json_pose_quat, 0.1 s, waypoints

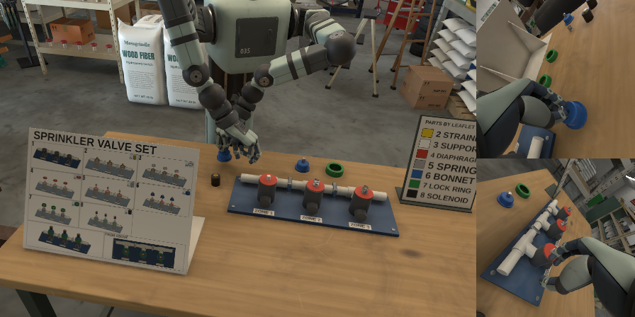R 435 -141 140, 0 0 -100, 62 78 0, 29, tips 12 19 104, 20 60 105, 5 60 106, -8 33 55. L 278 -150 75, 0 -1 -100, -36 93 -1, 3, tips 12 -31 104, 20 -46 106, 5 -47 105, -8 -36 47. Base. Camera 1171 -449 707, -76 30 -58, 33 94 4
{"right": {"position": [0.435, -0.141, 0.140], "rotation": [0.001, 0.329, 0.944, -0.002], "gripper": 0.029, "thumb": [0.012, 0.019, 0.104], "index": [0.020, 0.060, 0.105], "middle": [0.005, 0.060, 0.106], "ring": [-0.008, 0.033, 0.055]}, "left": {"position": [0.278, -0.150, 0.075], "rotation": [0.002, 0.181, -0.983, 0.003], "gripper": 0.003, "thumb": [0.012, -0.031, 0.104], "index": [0.020, -0.046, 0.106], "middle": [0.005, -0.047, 0.105], "ring": [-0.008, -0.036, 0.047]}, "base": [0.000, 0.000, 0.000]}

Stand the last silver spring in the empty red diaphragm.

{"right": {"position": [0.405, -0.187, 0.131], "rotation": [-0.001, 0.334, 0.943, -0.005], "gripper": 0.028, "middle": [0.006, 0.059, 0.105], "ring": [-0.008, 0.034, 0.055]}, "left": {"position": [0.294, -0.138, 0.107], "rotation": [0.002, 0.182, -0.983, 0.003], "gripper": 0.000, "thumb": [0.015, -0.044, 0.100], "index": [0.018, -0.038, 0.103], "middle": [0.005, -0.041, 0.102], "ring": [-0.008, -0.035, 0.048]}, "base": [0.000, -0.001, 0.000]}
